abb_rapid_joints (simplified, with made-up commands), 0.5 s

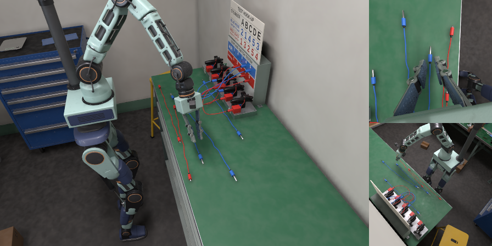R joints 4 32 -35 116 12 23 31, 421 -326 984, 9 -32 -94, -96 -28 0, 21. Torso joints 429. Base. Camera 218 -1159 1772, 14 76 -64, 97 -23 -6
MoveAbsJ [4.3,32.0,-34.7,115.6,12.0,22.7,30.8], v10, fine, tool0;
g_MoveTo 20.8;
Set_torso [428.6];
Set_base [0.0,0.0,0.0];

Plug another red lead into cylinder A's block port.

MoveAbsJ [18.2,41.4,-33.6,110.0,18.3,20.8,32.2], v300, fine, tool0;
Set_base [-0.1,0.0,0.0];
